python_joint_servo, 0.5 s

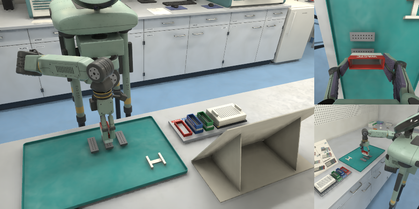R joints 77 113 -69 116 -61 98 -46, 605 -88 991, 0 -1 -100, 100 1 0, 84. Torso joints 605. Base. Camera 1384 -218 1600, -77 33 -54, 38 92 3
arm.servo_j([1.351, 1.967, -1.211, 2.016, -1.061, 1.703, -0.806])
arm.gripper.move(0.084)
torso.move(0.605)
base.move(0.000, 0.000, 0.000)

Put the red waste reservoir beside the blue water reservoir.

arm.servo_j([0.971, 1.964, -1.216, 2.002, -1.063, 1.701, -0.442])
arm.gripper.move(0.071)
